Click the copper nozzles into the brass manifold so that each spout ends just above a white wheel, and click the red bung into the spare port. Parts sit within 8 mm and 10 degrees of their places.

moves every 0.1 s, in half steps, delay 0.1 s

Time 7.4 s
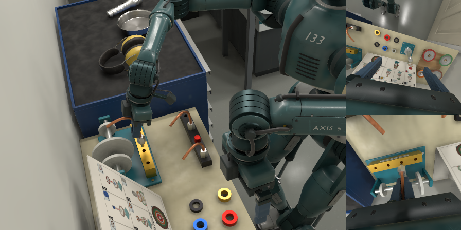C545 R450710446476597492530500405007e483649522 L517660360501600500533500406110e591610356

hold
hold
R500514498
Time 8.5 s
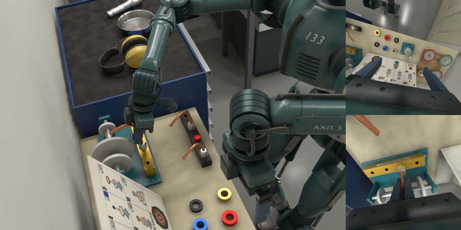C545 R450717445475597492530500405007e483653522 L517660360500600500533500406110e591610356

R498532500
R496530499
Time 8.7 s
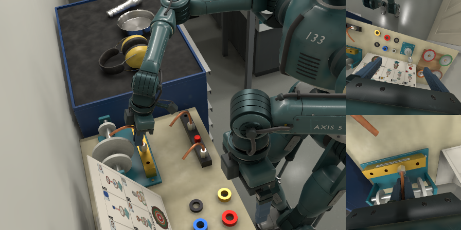C545 R450719445475596492530500405007e483654521 L517660360500600500533500406110e591610356

R498520500
R498510500
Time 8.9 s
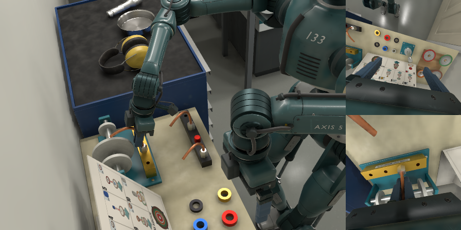C545 R450720445475596492530500405007e483655521 L517660360500600500533500406110e591610356

R500500500
R500496500
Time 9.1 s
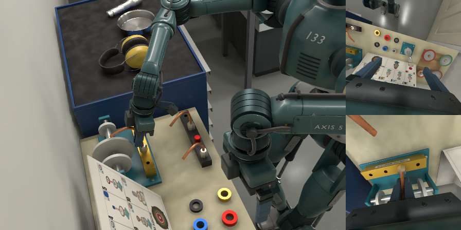C545 R450720445475596492530500405007e483654521 L517660360500600500533500406110e591610356

hold
hold
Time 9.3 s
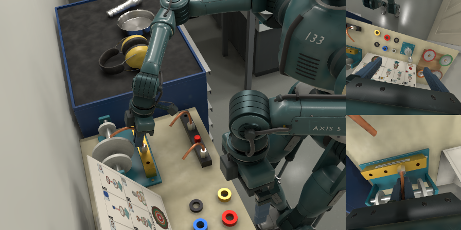C545 R450720445475596492530500405007e483654521 L516660360501600500533500406110e591610356

R500498500500500500523
hold
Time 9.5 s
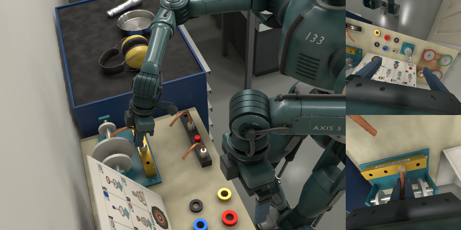C545 R450720445475596492530500405009e483654521 L517660360501600500533500406110e591610356

hold
hold
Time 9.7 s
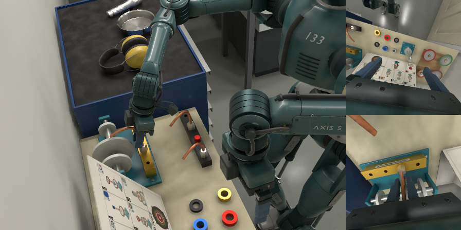C545 R450719445475596492530500405027e483654521 L517660360500600500533500406110e591610356

hold
hold
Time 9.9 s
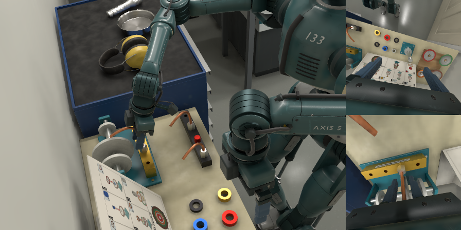C545 R450720445475596492530500405030e483654521 L517660360500600500533500406110e591610356

R509492504
R528478511
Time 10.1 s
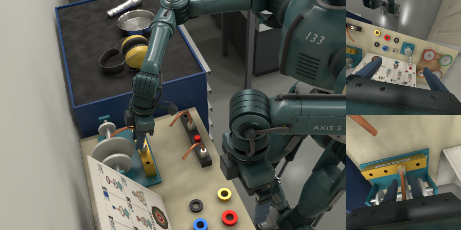C545 R450719445475596492530500405030e483654521 L517660360501600500533500406110e591610356

R547468521500498500500
R561464530500490498500
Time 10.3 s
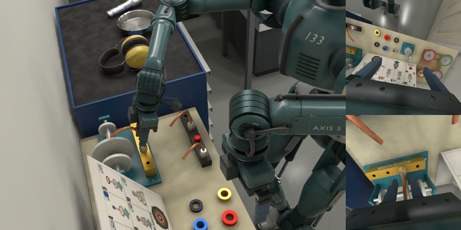C545 R454716447475596492531500405030e483653523 L517660360501600500533500406110e591610356

R565468537500482498500
R564474543500474498500
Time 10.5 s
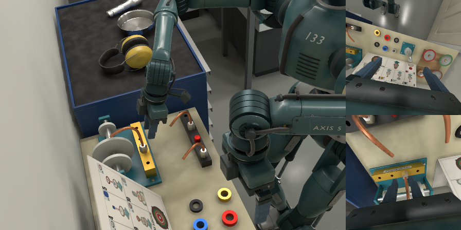C545 R461712451475596491535500406030e483650529 L517660360501600500533500406110e591610356

R563482547503468497500
R563484549503466497500
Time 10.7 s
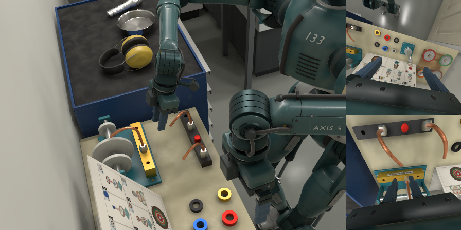C545 R468710456477597488545500411030e484649535 L517660360501600500533500406110e591610356

R563486549501466496500
R563486549501466496500
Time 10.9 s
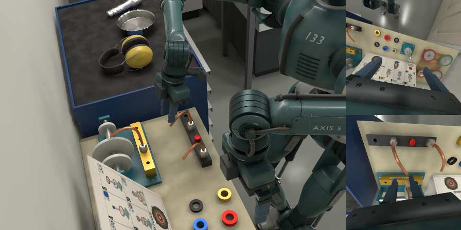C545 R475708461479597486556500417030e485647542 L517660360501600500533500406110e591610356

R554488543502470498500e514488548
R542492534502478498500e512488538
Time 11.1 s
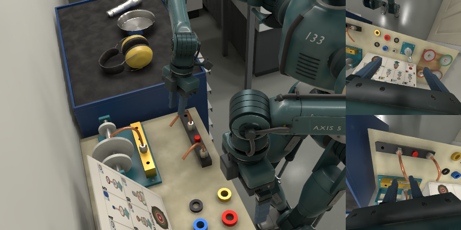C545 R482707466482597484566500425030e486647549 L517660360501600500533500406110e591610356

R528496523500486498500
hold
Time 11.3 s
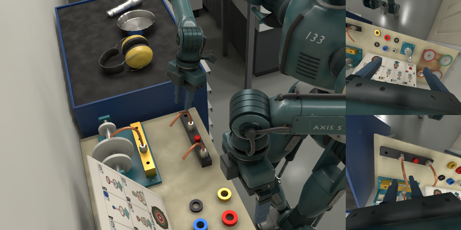C545 R486706470484597483572500431030e488646554 L517660360501600500533500406110e591610356

hold
hold
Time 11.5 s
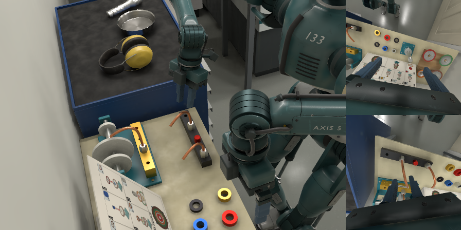C545 R486706470484597483572500431030e488646555 L517660360501600500533500406110e591610356

hold
R502526498502500500500
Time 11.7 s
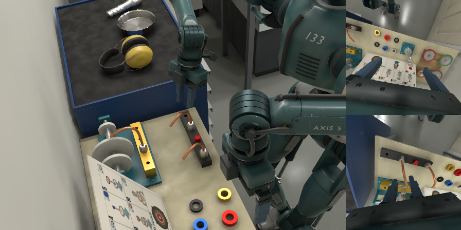C545 R486706470484597483572500431030e488646554 L517660360501600500533500406110e591610356

R502552498502502500500
R502570498
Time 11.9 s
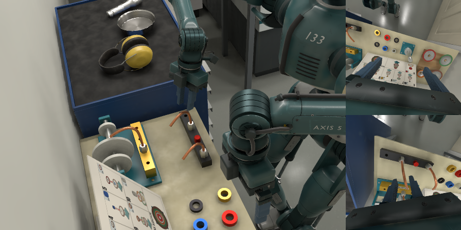C545 R487710470484597483572500431030e488647554 L517660360500600500533500406110e591610356

R502574498
R502564500500500502500
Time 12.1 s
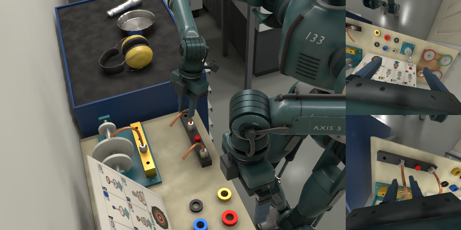C545 R487718470484597484572500430030e487650553 L517660360501600500533500406110e591610356

R502546500
R500524500
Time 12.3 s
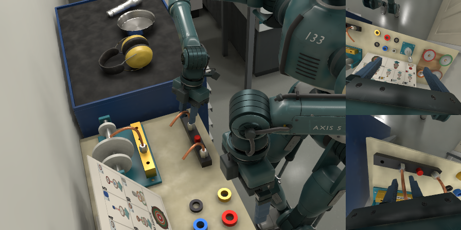C545 R487724470483597484572501430030e487654552 L517660360501600500533500406110e591610356

hold
hold
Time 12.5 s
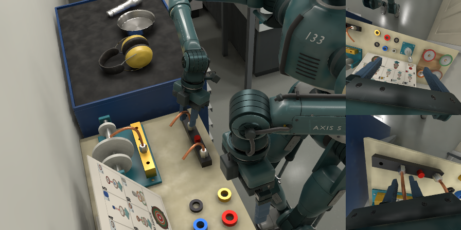C545 R487726470483597483572501430030e487656552 L517660360500600500533500406110e591610356

R500500500500500500470
hold
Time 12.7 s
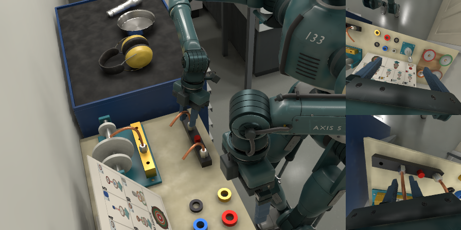C545 R487726470483597483572501430030e487656552 L517660360500600500533500406110e591610356

hold
hold
